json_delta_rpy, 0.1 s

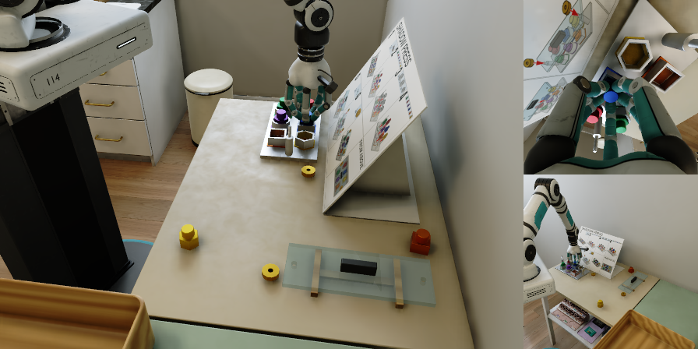R 453 407 838, 0 0 -100, -100 1 0, 18, tips 0 -17 146, 16 -5 146, 10 14 146, -10 14 146, -16 -5 146. Base. Camera 834 -488 1418, -39 68 -62, 87 49 -1

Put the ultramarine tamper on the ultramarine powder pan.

{"arm": {"grip": 0.03, "thumb": {"thumb_x": 0.0, "thumb_y": -12.2, "thumb_z": 6.6}, "index": {"index_x": 17.7, "index_y": -4.9, "index_z": 10.8}, "middle": {"middle_x": 8.7, "middle_y": 14.8, "middle_z": 10.0}, "ring": {"ring_x": -9.7, "ring_y": 13.9, "ring_z": 9.7}, "little": {"little_x": -17.4, "little_y": -5.8, "little_z": 10.4}}}
